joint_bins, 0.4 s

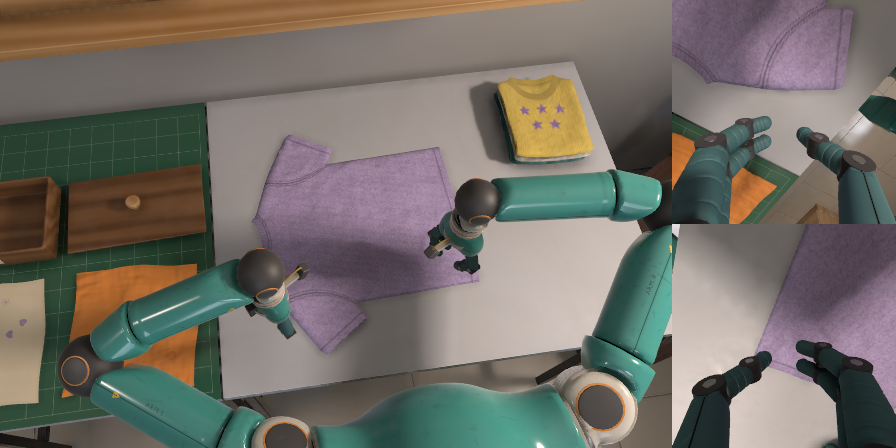R joints 132 70 -84 124 107 -84 54, 422 -132 88, 0 -1 -100, 89 46 0, 26, tips 0 -22 145, 12 21 146, -12 21 146. L joints 92 82 -33 138 -72 104 -72, 357 224 99, 1 0 -100, -89 -46 -1, 27, tips 0 23 146, 12 -22 147, -12 -22 147. Torso joints 322. Base. Camera 46 168 1140, 42 -8 -91, -17 -99 0

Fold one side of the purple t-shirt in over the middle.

125 139 118 136 120 137 162 57 128 128 128 128 128 128 128 128 128 141 98 104 138 114 126 123 60 128 128 128 128 128 128 128 128 128 127 128 128 128
